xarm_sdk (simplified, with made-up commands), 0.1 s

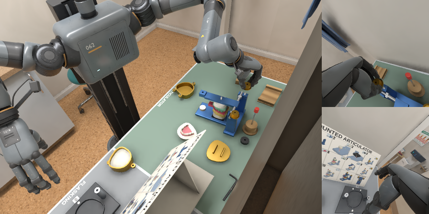R 469 -379 309, -1 0 -100, 98 -17 -1, 96, tips 17 -13 122, 29 106 123, 6 107 125, -18 107 121. L 587 311 181, 2 4 -100, -32 -95 -4, 17, tips 18 -28 124, 25 -61 124, 6 -62 125, -14 -43 56. Base. Camera 888 -260 766, -57 34 -75, 63 77 -14
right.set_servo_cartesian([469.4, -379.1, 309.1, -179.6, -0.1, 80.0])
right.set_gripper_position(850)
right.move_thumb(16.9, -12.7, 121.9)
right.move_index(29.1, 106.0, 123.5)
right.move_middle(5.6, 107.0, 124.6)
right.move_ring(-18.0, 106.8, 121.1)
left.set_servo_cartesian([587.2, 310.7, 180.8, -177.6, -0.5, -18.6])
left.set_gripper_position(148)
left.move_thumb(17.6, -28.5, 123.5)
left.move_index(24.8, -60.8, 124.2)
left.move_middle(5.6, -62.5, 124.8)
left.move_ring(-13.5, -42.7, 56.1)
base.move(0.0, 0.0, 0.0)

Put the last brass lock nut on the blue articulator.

right.set_servo_cartesian([469.1, -379.1, 309.2, -179.7, -0.1, 80.0])
right.move_thumb(16.8, -12.7, 121.9)
left.set_servo_cartesian([587.3, 310.7, 168.7, -177.6, -0.5, -15.6])
left.set_gripper_position(15)
left.move_thumb(18.8, -41.4, 120.3)
left.move_index(24.8, -55.8, 122.8)
left.move_middle(5.6, -55.7, 122.4)
left.move_ring(-13.4, -41.9, 56.8)
